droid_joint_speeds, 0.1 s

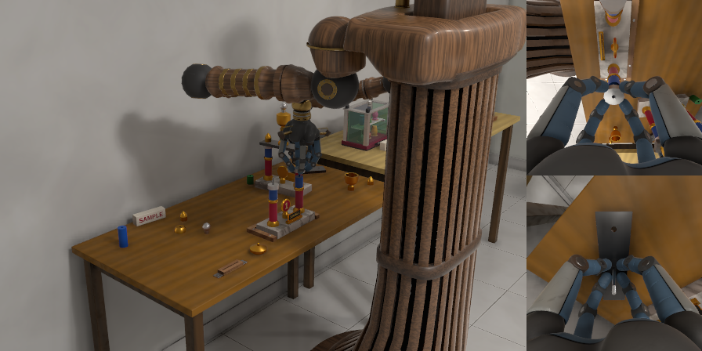R joints 56 70 -102 71 74 -73 -76, 737 -469 750, 0 0 -100, -10 99 0, 20, tips 0 -20 178, 19 0 178, 0 19 178, -20 0 178. L joints 16 87 -105 122 78 -80 -27, 445 -73 924, 2 1 -100, 70 71 2, 35, tips 0 27 179, 27 0 179, 0 -28 179, -27 0 179. Torso joints 353. Base. Camera -878 1619 1713, 62 -70 -36, -75 -66 -1

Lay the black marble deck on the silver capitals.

[0.00, 0.00, 0.00, 0.01, 0.00, 0.00, 0.00, 0.93, 0.000, 0.000, 0.000, 0.000, 0.000, 0.000, 0.000, 0.000, 0.000, 0.000, 0.000, 0.000, 0.00, -0.08, -0.08, -0.03, -0.11, 0.03, 0.00, 0.90, 0.000, 0.000, 0.000, 0.000, 0.000, 0.000, 0.000, 0.000, 0.000, 0.000, 0.000, 0.000, 0.001, 0.000, 0.000, 0.00]
